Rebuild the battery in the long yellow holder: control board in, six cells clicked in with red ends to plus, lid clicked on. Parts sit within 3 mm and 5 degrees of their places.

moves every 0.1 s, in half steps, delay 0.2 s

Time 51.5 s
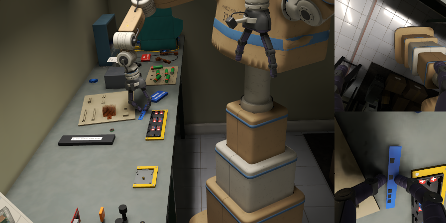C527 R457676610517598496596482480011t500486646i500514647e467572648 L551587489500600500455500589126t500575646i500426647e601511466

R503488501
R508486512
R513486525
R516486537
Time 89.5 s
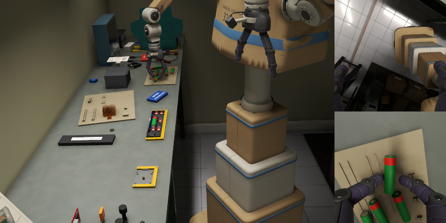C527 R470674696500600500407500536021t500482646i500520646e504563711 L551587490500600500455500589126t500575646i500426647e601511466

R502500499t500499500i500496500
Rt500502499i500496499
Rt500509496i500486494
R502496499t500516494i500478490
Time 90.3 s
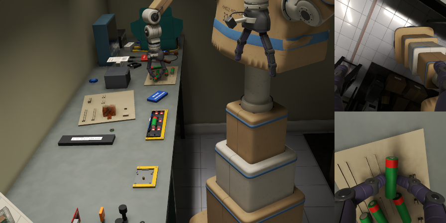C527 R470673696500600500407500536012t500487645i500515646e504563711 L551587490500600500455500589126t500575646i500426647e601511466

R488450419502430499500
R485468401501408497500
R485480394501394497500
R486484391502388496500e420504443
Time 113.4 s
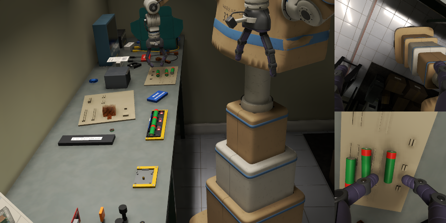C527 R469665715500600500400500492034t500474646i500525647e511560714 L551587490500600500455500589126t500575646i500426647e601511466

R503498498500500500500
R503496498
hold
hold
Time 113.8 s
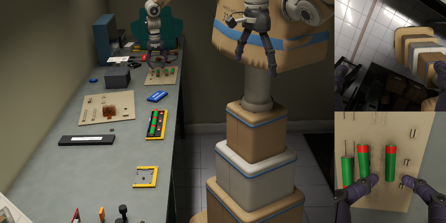C527 R470668718500600500400500498034t500474646i500525647e510560714 L551587490500600500455500589126t500575646i500426647e601511466

hold
R502496496
R504496495
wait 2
R502496499
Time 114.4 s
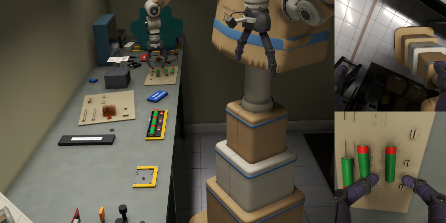C527 R470668717500600500400500498034t500474646i500525647e510560714 L551587490500600500455500589126t500575646i500426647e601511466

hold
R502502499t500506500i500494500
R502514499
R503526501t500506500i500494500
R503530501t500506500i500494500
R502526499t500506500i500494500
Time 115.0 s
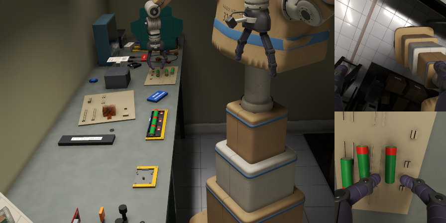C527 R470670717500600500400500497026t500479647i500521647e509561713 L551587490500600500455500589126t500575646i500426647e601511466

R503514501t500506500i500494500
Rt500501500i500497500
Rt500507497i500490496
Rt500513494i500481491
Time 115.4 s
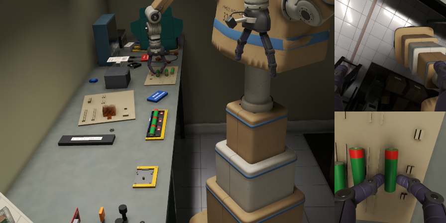C527 R469675717500600500400500497015t500484647i500516647e505563711 L551587490500600500455500589126t500575646i500426647e601511466

R502498499t500519491i500474486
R502486499i500475487
R503460498i500475488
R502440479500496500500
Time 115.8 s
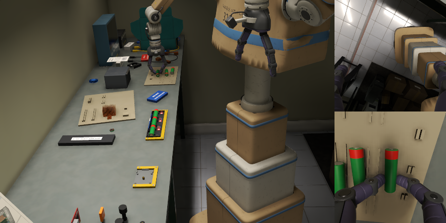C527 R470676717500600500400500497012t500486646i500514646e505563711 L551587490500600500455500589126t500575646i500426647e601511466

R498432443500488500500
R491440406500476500500
R488460380502460499500
R485478365501444497500
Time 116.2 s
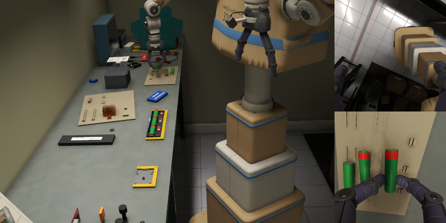C527 R469666712499600500400499494012t500486646i500514646e511559714 L551587490500600500455500589126t500575646i500426647e601511466

R487484361501428497500
R489486364501414497500
R492488362502402496500
R497490361504396495500e405516422
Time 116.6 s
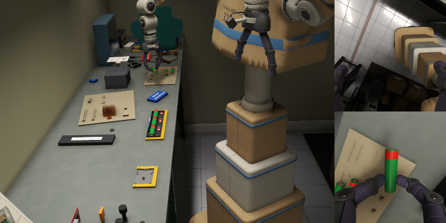C527 R466660685500600501410501456012t500486646i500514646e503561710 L551587490500600500455500589126t500575646i500426647e601511466

R500492362505392494500e404510406
R504494361507392495500e405498386
R512498358509390496500e407488358
R514498364512394499500e422474340
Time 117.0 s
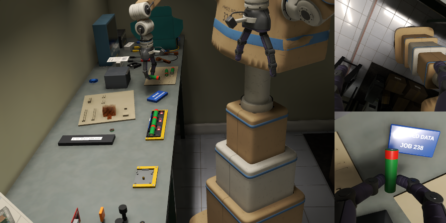C527 R465658656502600505465505406012t500486646i500514646e484564695 L551587490500600500455500589126t500575646i500426647e601511466

R518500364512394504500e442478331
R524502365512394506500e467492328
R530506363512394506500e489492325
R532510364511400509500e510494328
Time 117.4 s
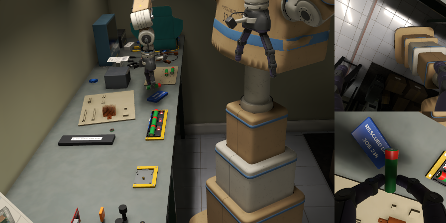C527 R467659626495599513544514411012t500486646i500514646e468561662 L551587489500600500455500589126t500575646i500426647e601511466

R531510365508412512500
R531512369505428511500
R530520378501446509500
R522530402500460507500
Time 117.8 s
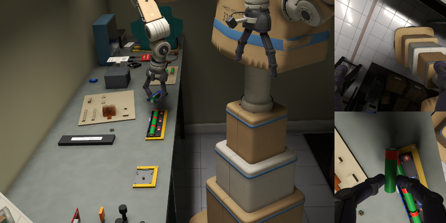C527 R472661597479597512590524464012t500486646i500514646e469560626 L551587489500600500455500589126t500575646i500426647e601511466

R513540448499478506500
R506538481498490504500
R502520499
hold
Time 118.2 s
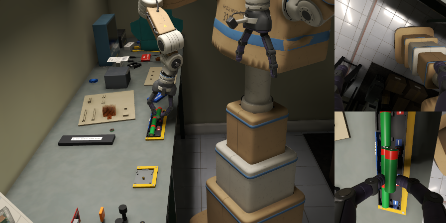C527 R476667577471596506595529494012t500486646i500514646e478566608 L552587489500600500455500589126t500575646i500426647e601511466

R502498503499500498500
hold
hold
R498502504498500501500
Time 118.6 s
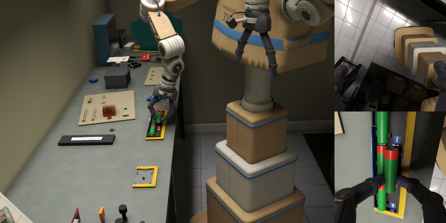C527 R477670576471596505595529495012t500486646i500514646e478569608 L552587489500600500455500589126t500575646i500426647e601511466

R498506504496500501500
R501508504
R501508504
R501506502
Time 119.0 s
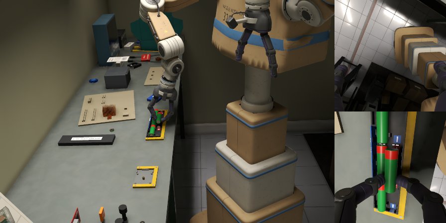C527 R476671576471596504595529494012t500486646i500514646e478569609 L552587489500600500455500589126t500575646i500426647e601511466

R501504502
hold
hold
hold
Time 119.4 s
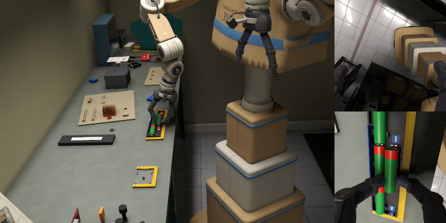C527 R476673576471596503595529494012t500486646i500514646e478570609 L552587489500600500455500589126t500575646i500426647e601511466

hold
R501498504
R500498507
hold
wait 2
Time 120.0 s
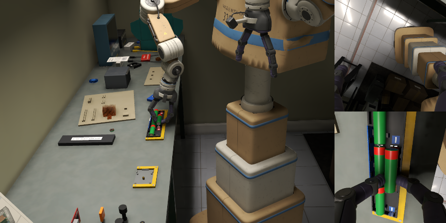C527 R476673576471596503595529494012t500486646i500515646e478571609 L552587489500600500455500589126t500575646i500426647e601511466

Rt500510496i500485494
R501496504t500501500i500498500
R501492504t500498500i500502500
R502490503t500496500i500503500
R504492502i500502499
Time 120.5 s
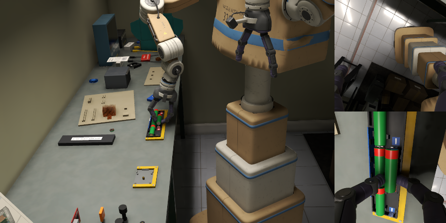C527 R476673577471596503595529494014t500485646i500516647e478570609 L552587489500600500455500589126t500575646i500426647e601511466

hold
hold
hold
R502490503499500496500t500505500i500496500
R504482502499500488500
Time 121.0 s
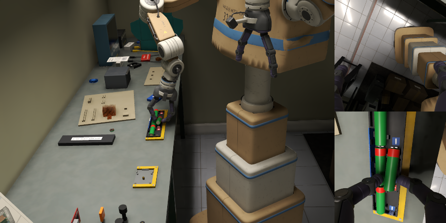C527 R476672577471596503595529494020t500482646i500518646e477570609 L552587489500600500455500589126t500575646i500426647e601511466

R497478499498500480500t500505500i500496500
R491480497496500473500t500505500i500495500
R491486497496500469500t500505500
R494492499496500469500t500505500i500495500
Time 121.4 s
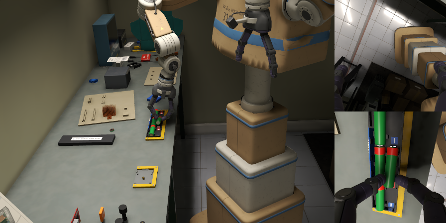C527 R477670577479598503598521494012t500486646i500515646e475567613 L552587489500600500455500589126t500575646i500426647e601511466

R499498498496500481500t500505500i500495500
R503504501499500491500t500504500i500495500
R504516502i500495500
R502526503t500503499i500496499
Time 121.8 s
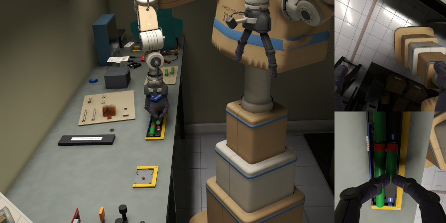C527 R476668575498600500600502494000t500493646i500509647e472566619 L551587489500600500455500589126t500575646i500426647e601511466

R502528503t500505498i500494497
R503528505t500507497i500491496
R505520507
R505514507
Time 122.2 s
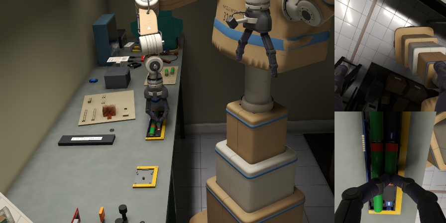C527 R476672575500600500600500494000t500493647i500508647e473569618 L552587489500600500455500589126t500575646i500426647e601511466

R505506507
R505498507
hold
R503498505
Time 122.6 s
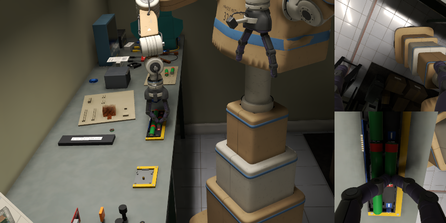C527 R476673575499600500600501494000t500493646i500508647e473570618 L552587489500600500455500589126t500575646i500426647e601511466

hold
hold
R501476509
R501452519t500500498i500498498
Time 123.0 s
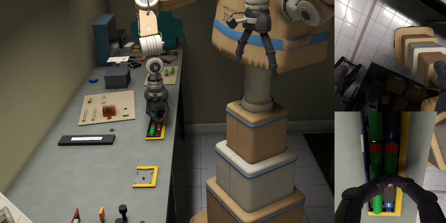C527 R476672575500600500600501494000t500494646i500507647e473569618 L552587489500600500455500589126t500575646i500426647e601511466

R492446552t500488500i500510500
R485452588t500481500i500517500
R480466616499500498500t500483501i500517501
R478480627t500491500
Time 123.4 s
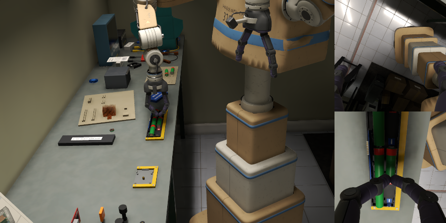C527 R475665580499600501600501494001t500491645i500508646e470564624 L552587489500600500455500589126t500575646i500426647e601511466

R478486634e493478621
R480488633e505478623
R483488631e518490628
R486490631e531504629
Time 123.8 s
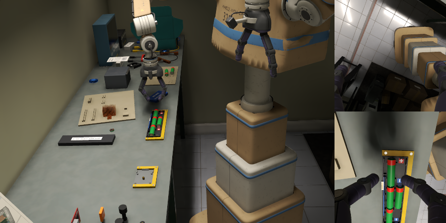C527 R470660606500600500600500494033t500475646i500525647e466559649 L551587489500600500455500589126t500575646i500426647e601511466

R490492631
R497494633
R503494631e572512615 Le494500499
R512496630
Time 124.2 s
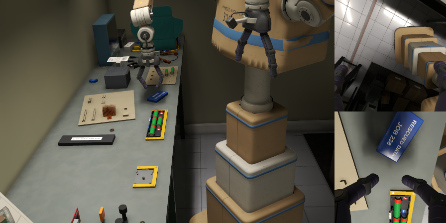C527 R467658633500600499600500494034t500475646i500525647e473558678 L551587489500600500455500589126t500575646i500426647e601511466

R519500633
R525502628
R532504628
R537504625
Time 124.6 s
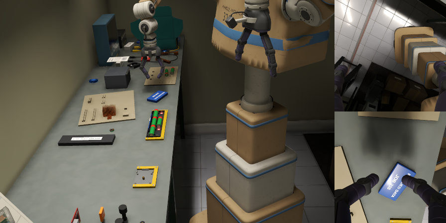C527 R469658661500600499600500494034t500475646i500525647e491560702 L551587490500600500455500589126t500575646i500426647e601511466

R544506625
R547508621e599512534
R548508620e589510524
R550508619e576504516
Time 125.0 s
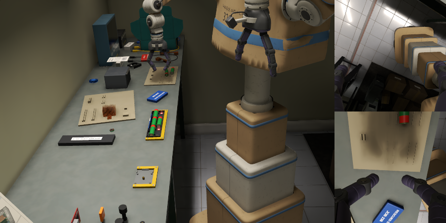C527 R476660689500600499600500494034t500475646i500525647e514563715 L551587490500600500455500589126t500575646i500426647e601511466

R545512612e554498509
R539518599e537500504
R528526568
R517530539
